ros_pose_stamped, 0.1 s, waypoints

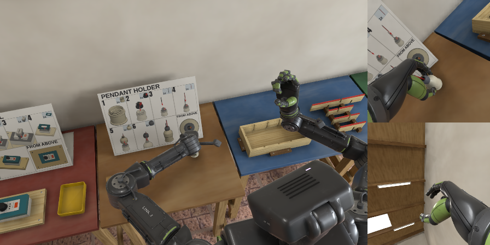R 425 -138 488, -31 73 61, 59 -35 72, 54, tips 15 12 124, 23 81 125, 6 81 125, -10 40 66, -21 39 60. L 549 108 56, 0 -1 -100, -98 19 0, 33, tips 16 -23 124, 24 -71 125, 6 -71 125, -10 -43 56, -22 -42 51. Base. Camera -99 252 1137, 59 -10 -80, -22 -97 -4
right_pose: {position: {x: 0.4252, y: -0.1381, z: 0.4885}, orientation: {x: -0.003, y: -0.442, z: -0.822, w: 0.360}}
right_gripper: {position: 0.0538}
right_thumb: {thumb_x: 0.0149, thumb_y: 0.0123, thumb_z: 0.1243}
right_index: {index_x: 0.0235, index_y: 0.0812, index_z: 0.1255}
right_middle: {middle_x: 0.0059, middle_y: 0.0811, middle_z: 0.1254}
right_ring: {ring_x: -0.0097, ring_y: 0.0399, ring_z: 0.0661}
right_little: {little_x: -0.0213, little_y: 0.0394, little_z: 0.0597}
left_pose: {position: {x: 0.5490, y: 0.1080, z: 0.0565}, orientation: {x: 0.638, y: -0.770, z: 0.004, w: 0.003}}
left_gripper: {position: 0.0330}
left_thumb: {thumb_x: 0.0158, thumb_y: -0.0230, thumb_z: 0.1242}
left_index: {index_x: 0.0241, index_y: -0.0705, index_z: 0.1254}
left_middle: {middle_x: 0.0059, middle_y: -0.0715, middle_z: 0.1248}
left_ring: {ring_x: -0.0100, ring_y: -0.0430, ring_z: 0.0559}
left_little: {little_x: -0.0220, little_y: -0.0420, little_z: 0.0505}
base: {forward: 0.0000, left: 0.0000, turn_left: 0.000}

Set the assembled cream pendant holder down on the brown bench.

right_pose: {position: {x: 0.4258, y: -0.1379, z: 0.4883}, orientation: {x: -0.003, y: -0.442, z: -0.822, w: 0.360}}
right_thumb: {thumb_x: 0.0149, thumb_y: 0.0120, thumb_z: 0.1244}
right_index: {index_x: 0.0244, index_y: 0.0821, index_z: 0.1254}
right_middle: {middle_x: 0.0059, middle_y: 0.0818, middle_z: 0.1253}
right_ring: {ring_x: -0.0098, ring_y: 0.0399, ring_z: 0.0658}
right_little: {little_x: -0.0208, little_y: 0.0395, little_z: 0.0590}
left_pose: {position: {x: 0.5490, y: 0.1080, z: 0.0505}, orientation: {x: 0.638, y: -0.770, z: 0.000, w: -0.002}}
left_gripper: {position: 0.0190}
left_thumb: {thumb_x: 0.0169, thumb_y: -0.0450, thumb_z: 0.1182}
left_index: {index_x: 0.0224, index_y: -0.0591, index_z: 0.1224}
left_middle: {middle_x: 0.0059, middle_y: -0.0621, middle_z: 0.1218}
left_ring: {ring_x: -0.0103, ring_y: -0.0424, ring_z: 0.0561}
left_little: {little_x: -0.0214, little_y: -0.0416, little_z: 0.0509}
base: {forward: -0.0002, left: 0.0000, turn_left: 0.000}
